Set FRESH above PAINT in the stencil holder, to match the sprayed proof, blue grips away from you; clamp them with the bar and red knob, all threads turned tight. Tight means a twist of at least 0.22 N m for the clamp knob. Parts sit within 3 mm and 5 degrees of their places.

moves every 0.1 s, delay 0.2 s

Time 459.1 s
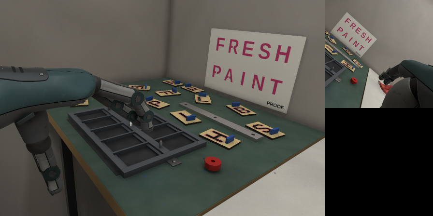C521 R482536310538588529575452546096t515488623i521606624m504606625e495440313

hold
Rm500498500
Ri498500500m500481499
Ri496500500m500456485
Ri495500500m501446462
Rm502460457
Ri498500500m502484470
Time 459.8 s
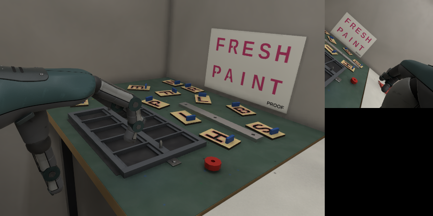C521 R482536310538588529575452546085t515488623i518605624m504571616e495440313

Rm501496488
Rm500499494
Rm500500495
R500499500
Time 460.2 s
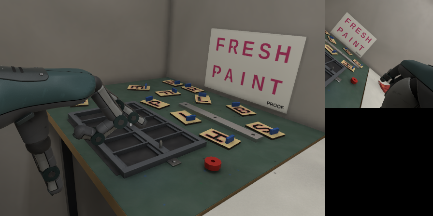C521 R482536310538588529575452546071t515488623i516605624m506544579e495440313

Re500500501
R500500501e500500502
R500501501e500501502
Re500501502
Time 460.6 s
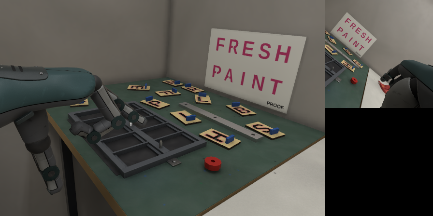C521 R482536310538588529575453546072t515488623i516606624m506544574e495440313

hold
hold
hold
hold
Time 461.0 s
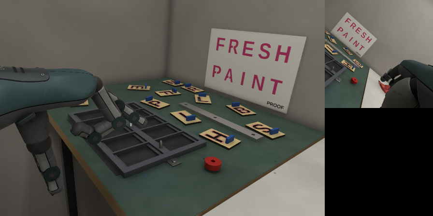C521 R483536310538588529575453546072t515488623i516606624m506544574e495440314

hold
R500499500
R500499501499500500500e500498501
R500500501e501499502
R500501501e501501502
hold
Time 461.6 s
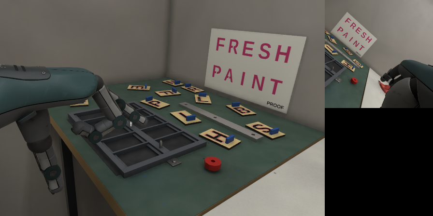C521 R483536310537588528575453547072t515488623i516606624m506544574e495440314

hold
hold
hold
hold
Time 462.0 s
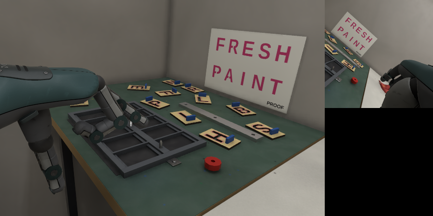C521 R483536310537588528575453547072t515488623i516606624m506544574e496440314

B500500503
B500500509
B500500517
B500500526
B500500534
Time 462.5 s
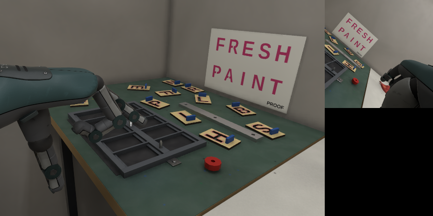C521 R482536311537588529574453548072t515488623i516606624m506544574e495440315

B500500542
B500500549
B500500556
B500500562
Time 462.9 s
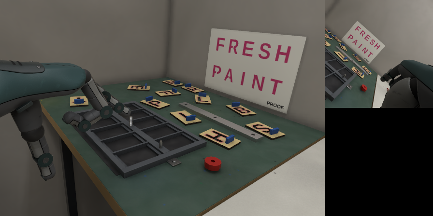C521 R476536318534588533569453555072t515488623i516606624m506544574e490440322

R499500500 B500500568
B500500573
B500500577
R500500500500500500500 B500500581
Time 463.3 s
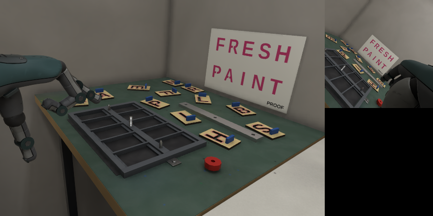C521 R464536329527588538558453567072t515488623i516606624m506544574e478440334

B500500584
B501500586
B501500588
B500500588
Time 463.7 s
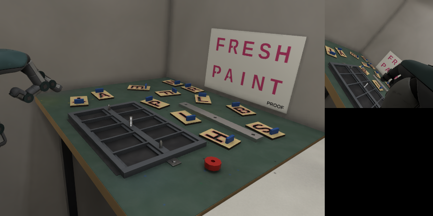C521 R447536339517588543541453579072t515488623i516606624m506544574e459440347

B500500588
B500500587
B500500585
B500500581
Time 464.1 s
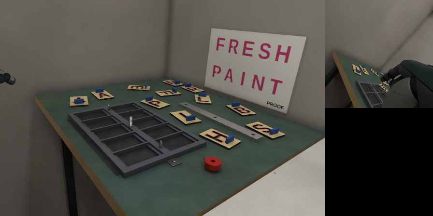C521 R426536344506588546520453586072t515488623i516606624m506544574e435440356

B500500578
B500500574
B500500569
B500500562
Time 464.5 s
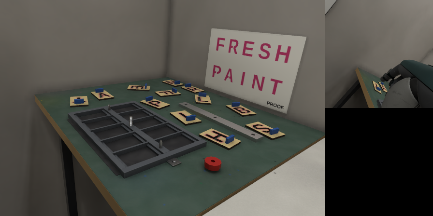C521 R406536345495588547499453588072t515488623i516606624m506544574e412440358

B500500556
B500500550
B500500543
B500500534
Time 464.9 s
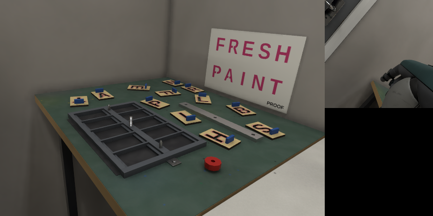C521 R391536342487588545484453587072t515488623i516606624m506544574e394440356

B500500526
R501500500 B500500518
B500500510
B503500502
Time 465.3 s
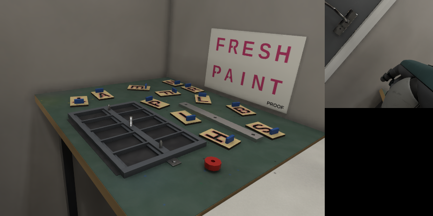C521 R383536340483588544476453585072t515488623i516606624m506544574e384440354

B510500493
B521500484
B532499474
R501501502 B543499467
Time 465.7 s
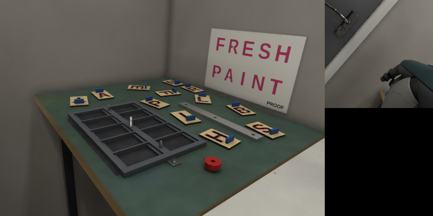C521 R383536342483588544476453585072t515488623i516606624m506544574e382440355

B552498461
B559498457
R501500501 B565497451
B568497449
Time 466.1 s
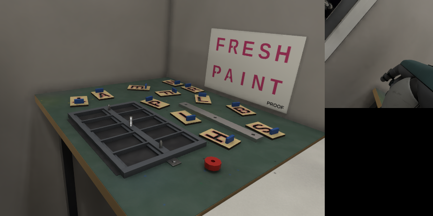C521 R386536363488588545484453587072t515488623i516606624m506544574e386440373

B571496447
R501500500500500500500 B570496448
B569497450
B564497454
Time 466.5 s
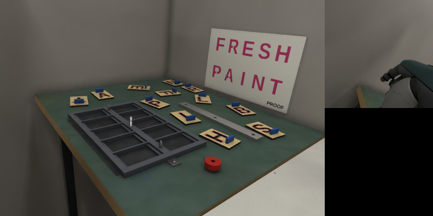C521 R396536393495588547498453588072t515488623i516606624m506544574e397440403

B559497457
B551498461
B543498470
B533499477
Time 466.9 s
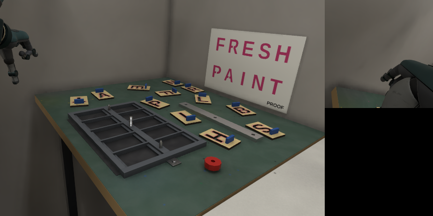C521 R408536420501588547510453588072t515488623i516606624m506544574e412440430

B522499485
B510499493
R499499498
hold
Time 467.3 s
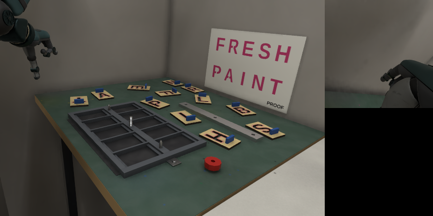C521 R415536432504588546515454587072t515488623i516606624m506544574e420440443

hold
hold
R504500505498502501500t500503501i500497501 B500500500
R509500510496504502500t500512501i500489501
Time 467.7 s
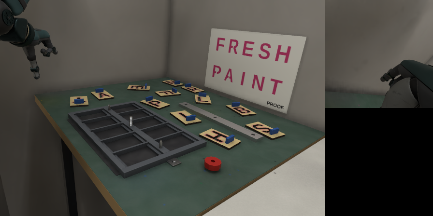C521 R415536432504588547515453587072t515488623i516606624m506544574e421440444

R516500519494506504500i500489501
R524501526492509506500t500512500i500487500
R532502531490511507500t500511500i500487500
R537502531489513508500t500513500i500487500
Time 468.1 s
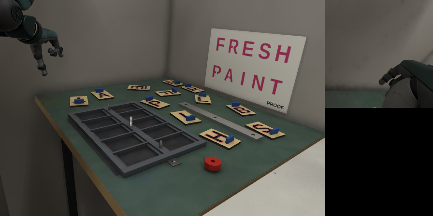C521 R419537437503591541522460589055t515499624i516594625m506544574e424433444

R541501530489513508500t500513500i500487500
R543501527489514509500t500511500i500488500
R546501524489514509500t500510500i500488500
R547501521489514509500t500509500i500489500
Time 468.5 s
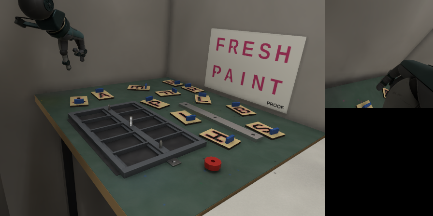C521 R434538450499596526541477588031t515514624i516577625m506544574e434414441

R549502518490514509500t500509500i500495500
R550502515490514509500t500502500i500499500
R551502512490514509500t501508498i501489497m500500499
R552502509490514509500t500504500i500498500m500499500
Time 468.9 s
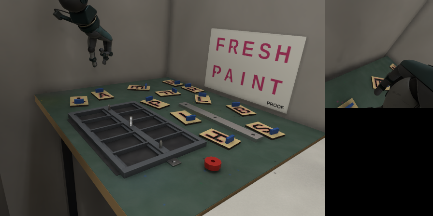C521 R452539459490599513560496580015t515525625i516566625m506544574e444401434

R553502506491514509500t501510498i501492498m500500499
R554503503491514510500t502522493i503481493m500500497
R554503500491515510500t500503500i500498500m500500501
R555503498492515510500t499492502i498511503m500500502
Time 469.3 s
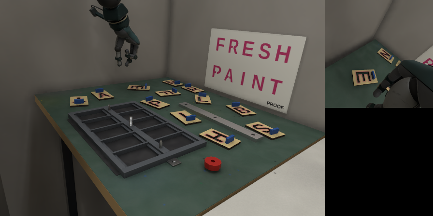C521 R472540464479598502574515565002t516533623i517558624m506544573e454398428

R555503495492514509500
R555503492492514510500
R556503489493515510500
R555503487493515510500
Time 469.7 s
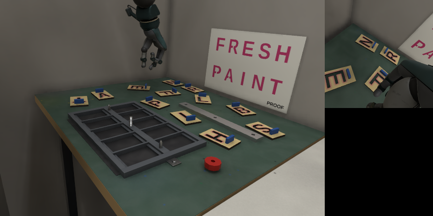C521 R494541464465594496583533546007t516531624i516563625m506544574e463402422

R550503486494513509500
R544503486495511508500
R533502489496509506500
R522501492498506504500
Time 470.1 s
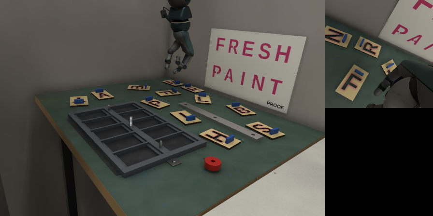C521 R515542460452587495584548524009t516530624i516564625m506544574e473413416

R510500496
R503500498
R500500500500500500500
hold
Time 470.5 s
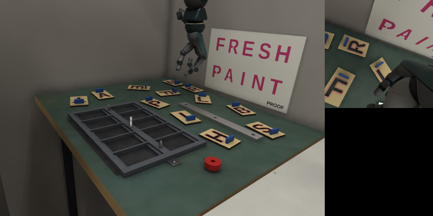C521 R523542457447585496583553516009t516530624i516564625m506544574e477421413

hold
R499501502501498498500
R499503505502497497500
R498506509504494494500
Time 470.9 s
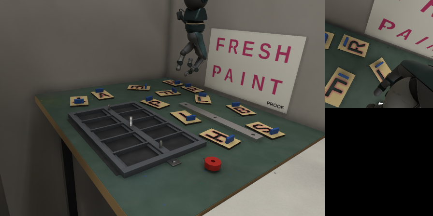C521 R523542458447585496583553516009t516530624i516564625m506544574e477421413

R498509513505492491500
R497510517506490489500
R496512519507489487500
R495513520507488486500
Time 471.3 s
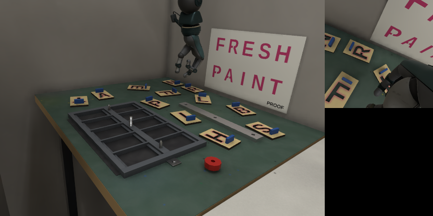C521 R522545462456590496586543527009t516530624i516564625m506544574e476420414

R495514519507488486500
R494514519507488486500
R493513518507489486500
R493512517506490487500
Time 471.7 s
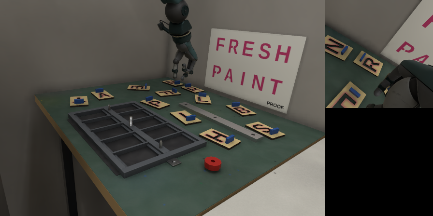C521 R521551470474597500586523546009t516530624i516564625m506544574e473422417

R494511515505491489500
R496508511504494491500
R496505507503496494500
R498502503
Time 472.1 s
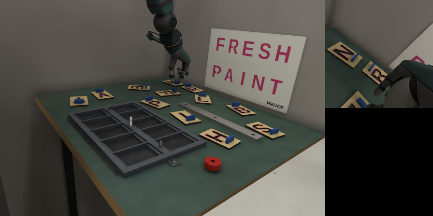C521 R519556476490599506581504559009t516530624i516564625m506544574e470427420

R499501501
hold
hold
R500504500
R500508500
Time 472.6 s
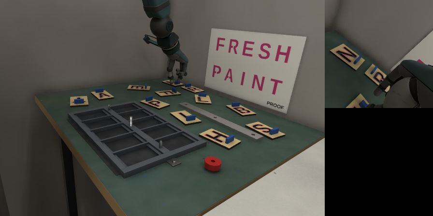C521 R518557478494599508579500561009t516530624i516564625m506544574e470429421

R500513499
R500515499
R500515499
R500511500
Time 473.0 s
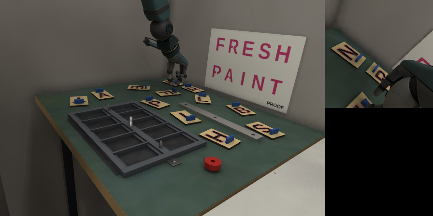C521 R518560478493599508579500561009t516530624i516564625m506544574e470432421

R500506500
hold
hold
Rt500503500i500496500
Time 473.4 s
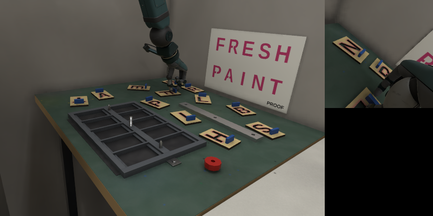C521 R518565478493599508579500561009t516530624i516564625m506544574e469437421

hold
Rt499503500i500496500
Rt499503500i500496500
Ri501496500
Rt500503500i500495500
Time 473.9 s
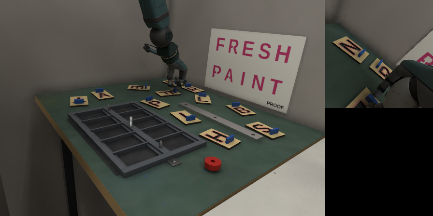C521 R518564478493599508579500561004t515532624i516560625m506544574e469437421

Rt500503500i500495500
Rt500503500i500495500
Rt500501500i500498499
Rt501505498i501494497m500500498
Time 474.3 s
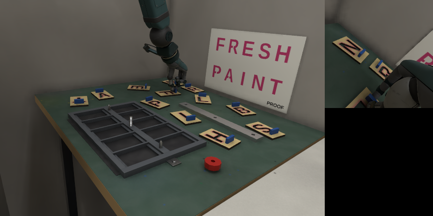C521 R518564478493599508579500561000t515535624i516556626m506544574e469437421

Rt501509497i502491496m500500497
Rt501509497m500500497
Rt501509497i501491497m500500497
R500497500m500500497
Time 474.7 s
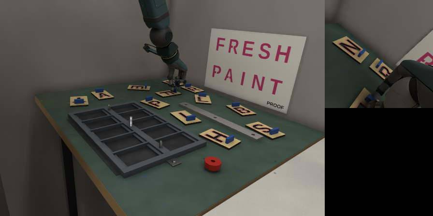C521 R518565477493599508579500561000t515536624i516554625m506544573e469437421

R500493500m500500497
R500486500m500500497
R500481500
R500486500m500500497
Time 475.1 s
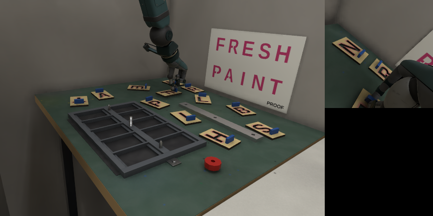C521 R518563477493599508579500561000t514536624i516554625m506544569e469436421

R500494500
Rt502509498m500500497
hold
R499499499
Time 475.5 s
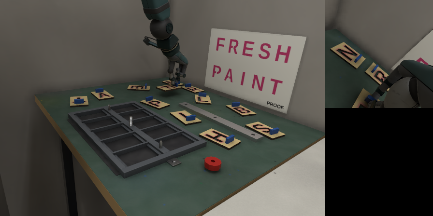C521 R518558477493599508579500561000t514536624i516554625m506544566e470430421

R496498495m500501499
R492497488
R484495478501501499500
R477493469501501498500
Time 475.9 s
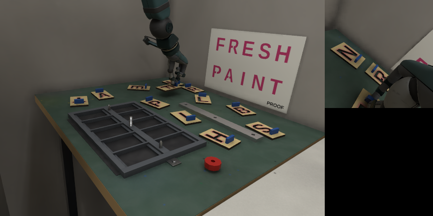C521 R518558477493599508579500561000t514536624i516554625m506544564e470429421

R471494460501501498500
R467497456501501498500
R464499455501501498500
R463500455500501498500
